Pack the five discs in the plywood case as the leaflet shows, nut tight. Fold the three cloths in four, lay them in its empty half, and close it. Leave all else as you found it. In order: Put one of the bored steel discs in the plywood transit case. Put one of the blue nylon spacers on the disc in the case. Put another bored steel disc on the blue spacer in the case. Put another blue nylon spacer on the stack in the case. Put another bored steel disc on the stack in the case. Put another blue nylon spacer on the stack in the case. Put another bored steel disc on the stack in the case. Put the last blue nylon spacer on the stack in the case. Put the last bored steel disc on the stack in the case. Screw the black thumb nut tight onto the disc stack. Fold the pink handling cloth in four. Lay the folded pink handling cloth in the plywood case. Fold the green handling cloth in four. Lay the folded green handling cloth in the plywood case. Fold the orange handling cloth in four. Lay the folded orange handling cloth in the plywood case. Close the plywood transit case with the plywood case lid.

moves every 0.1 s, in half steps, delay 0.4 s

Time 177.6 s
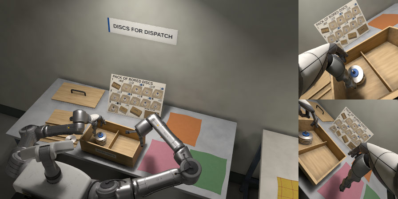C543 R498827520500600500503500600104t509490633i525612635m506613635r489613631e556782430 L429849554516599493460500409099t509508634i523389635m506396636r489457571e327831524

L482496499501500503500t501492501i500506501m500505500
L466494499504500505500i500509500m500505500
L445494499505500507500t501495500m500505500
L427492499507498511500i500498498m500505500
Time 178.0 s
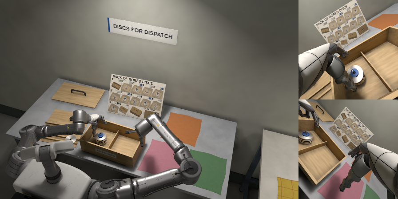C543 R498827520500600500503500600104t509490633i525612635m506613635r489613631e556782430 L429849554516599493460500409104t509509633i526388635m507388635r489457571e327831524

L413492499509498512500t500499500i500498499
L410494499509500512500t500497500i500502500m500501500
L410502499506498513500t500501500i500503500m500501500e427472474
L414510501504496509500t500501500
